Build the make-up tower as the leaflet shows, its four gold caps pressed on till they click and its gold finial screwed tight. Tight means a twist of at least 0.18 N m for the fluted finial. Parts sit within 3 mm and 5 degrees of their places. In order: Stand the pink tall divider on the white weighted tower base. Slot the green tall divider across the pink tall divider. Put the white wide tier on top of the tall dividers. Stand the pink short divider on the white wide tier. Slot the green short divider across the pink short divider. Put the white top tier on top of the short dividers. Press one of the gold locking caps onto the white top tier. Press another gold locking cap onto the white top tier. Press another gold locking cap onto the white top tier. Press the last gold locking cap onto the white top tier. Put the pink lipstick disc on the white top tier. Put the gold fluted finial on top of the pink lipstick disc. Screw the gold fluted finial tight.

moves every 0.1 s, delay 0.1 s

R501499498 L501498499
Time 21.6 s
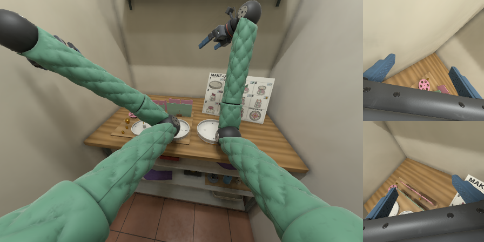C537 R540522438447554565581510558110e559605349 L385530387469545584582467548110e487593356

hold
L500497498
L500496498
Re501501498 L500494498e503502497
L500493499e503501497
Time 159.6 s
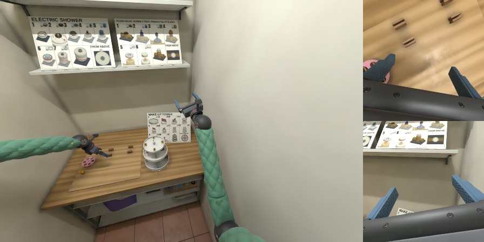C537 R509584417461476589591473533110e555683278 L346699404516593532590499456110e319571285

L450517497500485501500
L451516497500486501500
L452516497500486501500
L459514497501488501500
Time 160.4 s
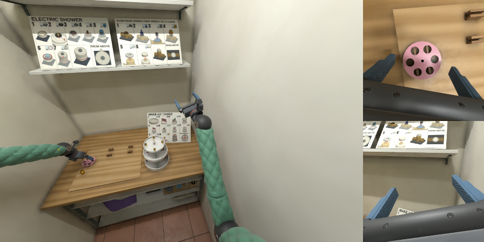C537 R509583417461476589591473533110e556683278 L312712403505594535599499487110e321576287

Le505506509
hold
hold
L502506500
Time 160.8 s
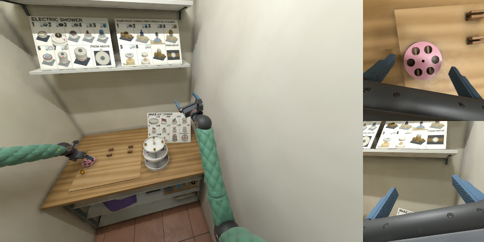C537 R509583417461476589591473533110e555683279 L312712403504594535599500488110e320576287

L502514502
L503520502
L502520502
L503516500
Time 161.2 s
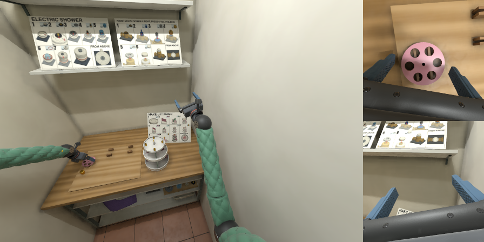C537 R509584417461476589591473533110e555683279 L312719404505594535599500487110e323580291

L502510498
L501503498
hold
hold
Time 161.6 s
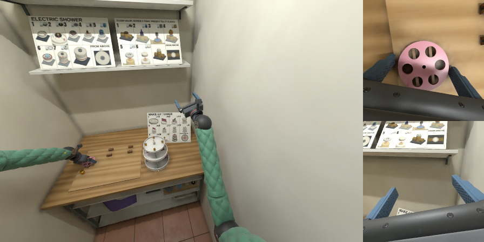C537 R509583416461476589591473533110e555683278 L312724404505594535599500488110e325583293

L502497499500500500460
L502497499500500500460
L502497499500500500460
L501497498
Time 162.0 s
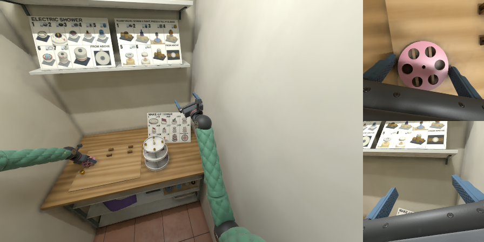C537 R509583417461476589591473533110e555683279 L312724405505594535599500488098e325584293

L501497498500500501490
L501497498500500501490
L502497499500500500490
hold
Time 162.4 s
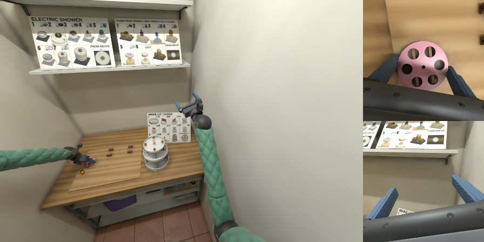C537 R509583417461476589591473533110e555683278 L312724404504594535599500487094e325583293

hold
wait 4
L501496499
hold
hold
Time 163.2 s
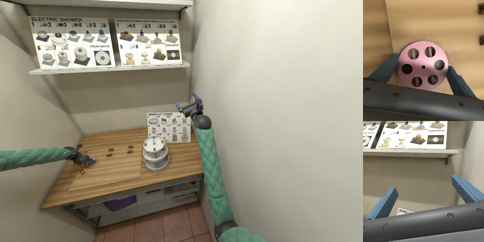C537 R509583417461476589591473533110e555683278 L312723405505594535599500488094e325583293

hold
L502482498
L504468499e497487498
L512457499e494481493
L524455499e494482493
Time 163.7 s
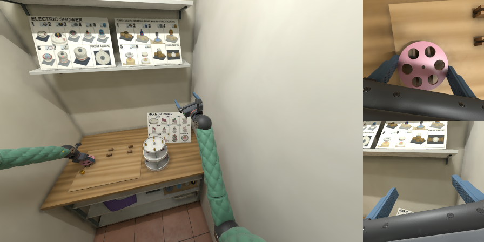C537 R509584416461476589591473533110e556683278 L313717404504594535599500488094e323579291

L537462499e497484498
L548473501
L553478502
L553479502
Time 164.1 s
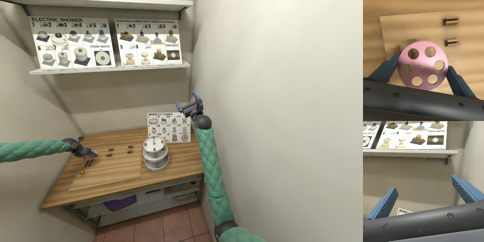C537 R509583417461476589591473533110e556683279 L327702405504593535599500488094e319570286

L553478501
L554478500500500499500
L553478500e506495515
L552478500e507495517
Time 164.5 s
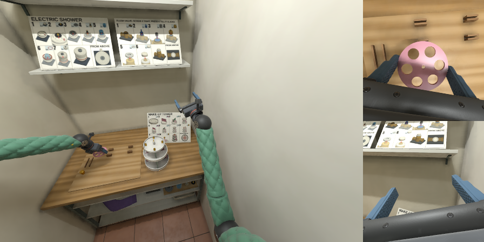C537 R509583417461476589591473533110e555683278 L352693406505594535599500488094e319567287

L554478501e509496521
L553479501
L552479501
L552479501
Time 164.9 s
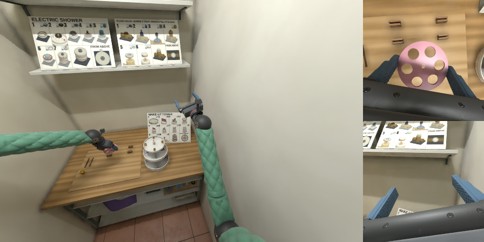C537 R509584417461476589591474533110e555683279 L372685406505593535599500488094e321565291

L553478501e512496525
L553478501e515495529
L552479501500499499500e516496529
L554478501e518496531
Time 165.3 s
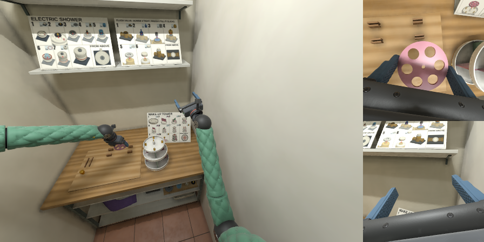C537 R509583417461476589591474533110e555683279 L394676407505594535599499488094e325563298

L552479500
L552479500
L552479501e521496532
L553479501e524494534
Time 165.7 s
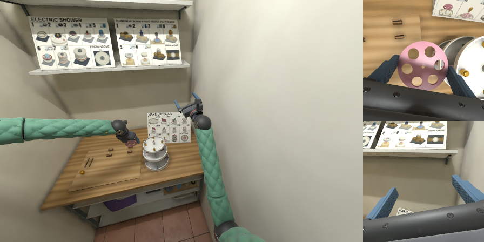C537 R508584416461476589591474533110e554683278 L416668407505593535599499489094e331561309

L554478501499500500500e525494534
L553479501e527494534
L553480501e528495533
L550483500e528497531
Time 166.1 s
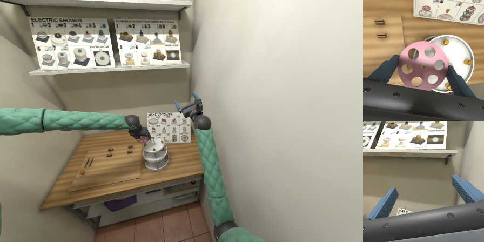C537 R508584416461476589591474533110e554683278 L438660408505594534599498489094e341559321

L535498499e524503525
L517511500
L505512499
hold
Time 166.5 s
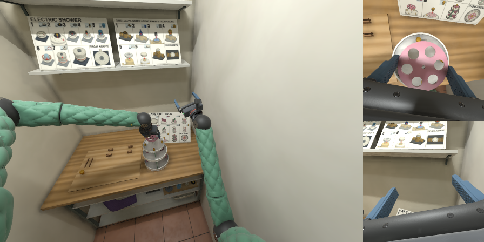C537 R508583416461476589591474533110e553683278 L453660408505594534599498489094e349558331

hold
L501498498
hold
hold
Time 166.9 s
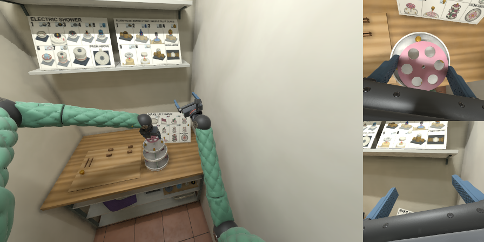C537 R508583416461476589591473533110e554683278 L453660408506594534599498489094e350559331

L501499499
L501500499
hold
hold
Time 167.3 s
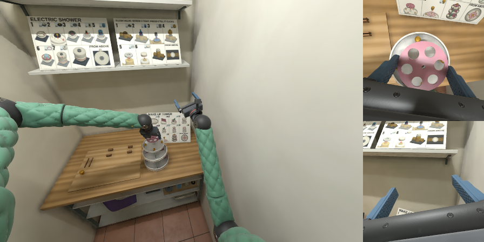C537 R508583416461476589591474533110e553683278 L453660408506594534599498489094e349559331

hold
hold
L501502498
L501505498
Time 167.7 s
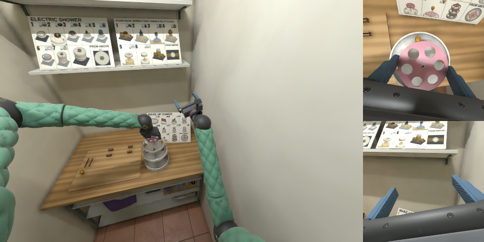C537 R508583416461476589591473533110e554683278 L453661408506594534599498489094e350559331

L500507498500500501500
L500506499
hold
hold
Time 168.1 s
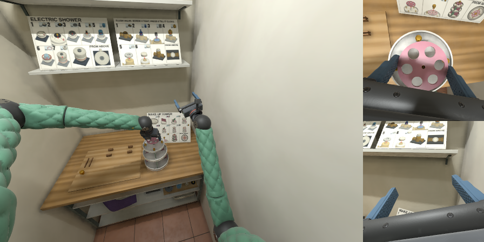C537 R508583416461476589591474533110e554683278 L453664408505594534599499489094e350560331

hold
hold
L501500498501500501500
L501502498
L501503498
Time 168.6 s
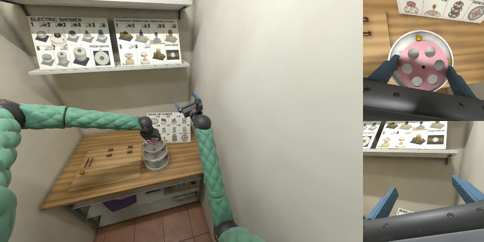C537 R508583416461476589591473533110e554683278 L453664408504594535599500489094e350561332

L501504499500500501500
L501506499
L501508498
L501506498e504503504
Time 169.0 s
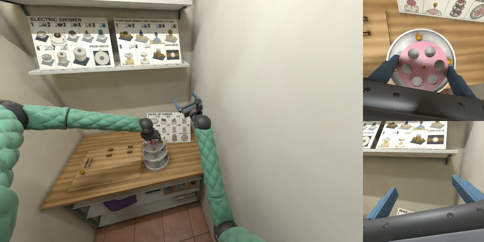C537 R508583416461476589591474533110e554683278 L453668408503594535599501489094e351563332

L501502499
L501500499
hold
hold
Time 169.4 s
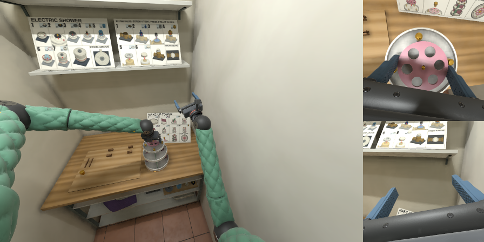C537 R508584416461476589591473533110e554683278 L453670408503594535599500489094e352563333

hold
L500499498500500500516
hold
hold
hold
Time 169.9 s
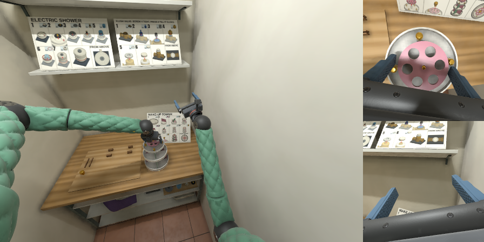C537 R508584416461476589591473533110e554683278 L453670408504594535599500489110e351563333

hold
hold
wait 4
L501485499500500500497
L498473498500500500467
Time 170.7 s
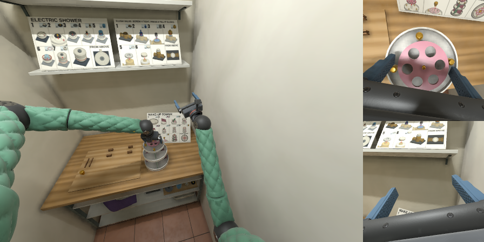C537 R508584416461476589591474533110e554683277 L453668407504594535599500489110e351562332

Re500499504 L483474494499500500500e488488488
L468482490497500500460
L457493489496500500477
L453505488496499501500
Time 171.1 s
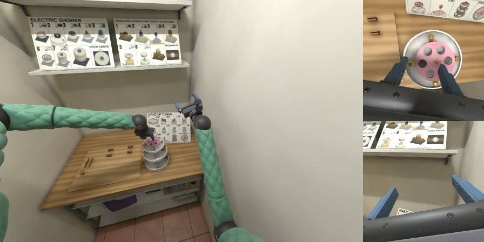C537 R508584416461476589591474533110e553683278 L443660405504595532599500489058e344558326

Re500499505 L452512488497499501500e480504476
L452515488497499501500e481504476
L455515489496499500500e483506478
L455517488496500500500e486506480
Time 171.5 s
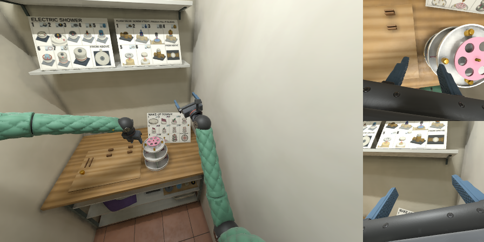C537 R508584416461476589591473533110e554683278 L422666401503596528599500490058e334559313

L455518488497500501500
L455516488497499501500
L454518487496499500500
L454518488496499500500e491504484
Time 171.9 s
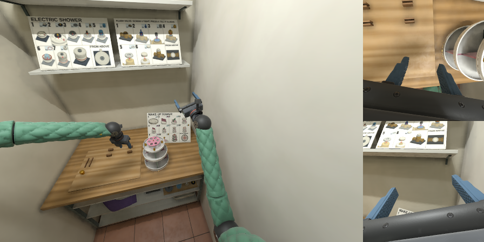C537 R508583416461476589591473533110e554683278 L402674397502597522600500491058e326561302

L455517489497499501500
L456516489497500501500
L454518488496500500500
L455517488497499500500
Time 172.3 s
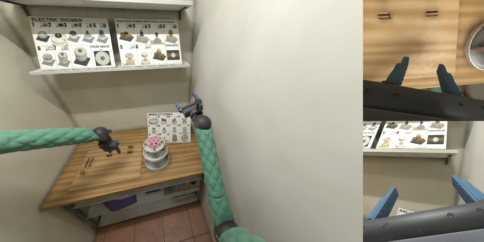C537 R509584417461476589591473533110e555683278 L382682393502599517600500491058e322563292

L454517488497499501500e497504493
L454517488497499501500e498504495
L454517488497499500500e498509494
L455517488496500500500e498512493
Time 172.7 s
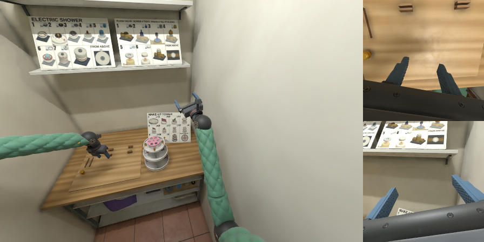C537 R509584417461476589591473533110e555683279 L359692388501599511600499493058e318566284

L454516488496500501500e500508499
L455516489497499501500
L455516489497499501500
L455517488497500501500
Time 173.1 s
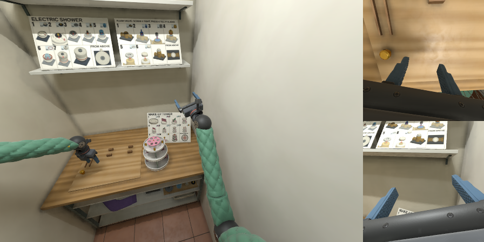C537 R509583417461476589591473533110e555683279 L341699385501600507600500493058e317568281

L454517488497499501500
L456516488497499500500
L463513490497500500500
L471510492498500501500
